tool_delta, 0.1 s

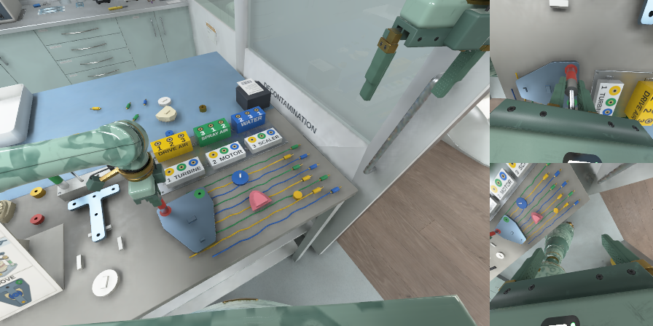R 253 186 297, 0 100 0, 100 0 6, 110. L -235 492 275, -2 100 0, -31 0 95, 21. Base. Head -4 51. Camera 592, 0 78 62, 100 0 0

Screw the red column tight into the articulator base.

R500500500 L500499500500500500511 B500500500
